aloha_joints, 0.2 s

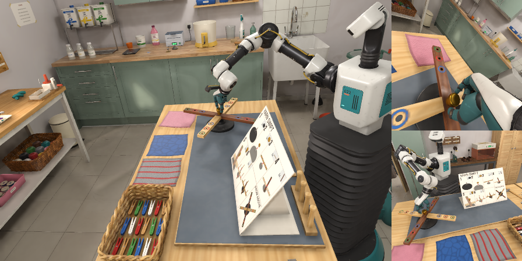R joints -23 129 89 -88 75 -66, 413 -523 121, -1 1 -100, -20 -98 -1, 22, tips 15 21 124, 15 73 125, 6 43 74, -10 40 66, -21 39 59. Torso joints 277. Base. Camera 1118 564 770, -38 -77 -51, -86 50 -10
[-0.395, 2.253, 1.555, -1.535, 1.304, -1.145, 0.23, 0.015, 0.021, 0.124, 0.015, 0.073, 0.125, 0.006, 0.043, 0.074, -0.010, 0.040, 0.066, -0.021, 0.039, 0.059, 0.277, 0.000, 0.000, 0.000]

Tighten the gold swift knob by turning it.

[-0.275, 2.147, 1.655, -1.707, 1.257, -1.325, 0.17, 0.015, 0.024, 0.124, 0.015, 0.069, 0.125, 0.006, 0.043, 0.074, -0.010, 0.040, 0.066, -0.021, 0.039, 0.059, 0.277, 0.000, 0.000, 0.000]
